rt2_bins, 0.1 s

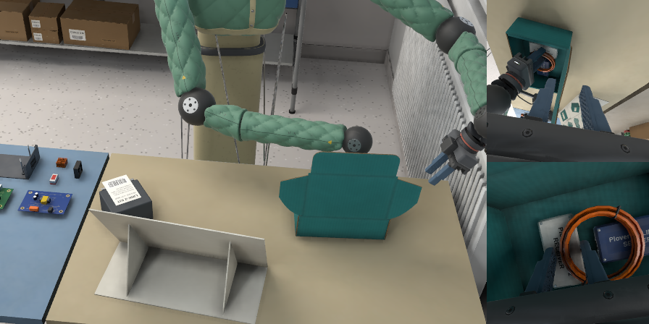R 754 306 887, 34 -3 -94, -10 -100 0, 34. L 864 469 1107, -8 -50 -87, 99 -10 -3, 34. Base. Camera 2065 -173 2147, -77 9 -63, 9 100 4

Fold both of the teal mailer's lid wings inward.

0 127 128 146 128 128 128 177 128 128 128 128 128 128 177 128 128 128
